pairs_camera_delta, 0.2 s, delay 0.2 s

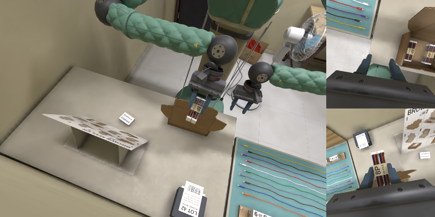R 122 -3 621, -26 82 50, -89 -41 20, 37. L 368 4 842, -13 72 68, -95 -29 12, 50. Base. Camera 1641, 5 -53 -84

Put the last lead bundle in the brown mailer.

R: position x=+31 y=-68 z=+72 rotation rx=+0.3 ry=-2.1 rz=-3.5 grip=-5 | L: position x=+0 y=+0 z=+0 | base forward=+0 left=+0 turn_left=+0.0
